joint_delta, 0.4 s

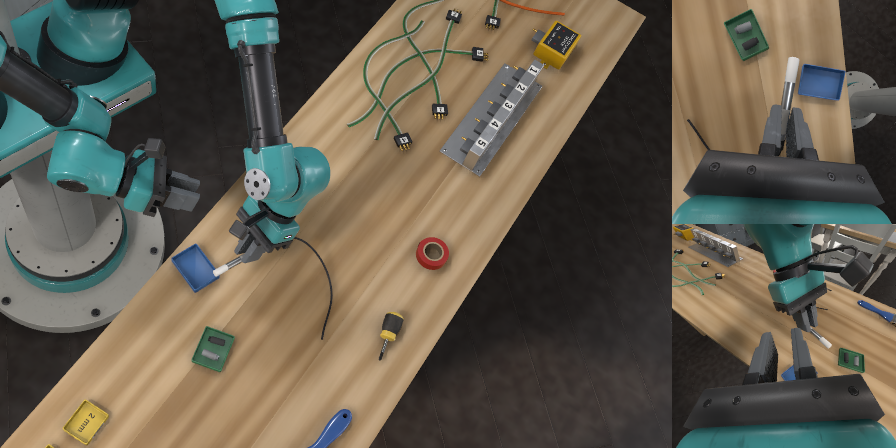R joints -30 28 133 -15 -36 156, 544 49 195, 62 70 -36, 79 -57 23, 20. L joints -11 40 91 16 45 -94, 656 95 106, 4 -53 -84, -100 4 -8, 11. Camera 1124 -345 1451, -27 39 -88, 64 76 14

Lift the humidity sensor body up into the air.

R531529486356472600500 L554453471616670180489
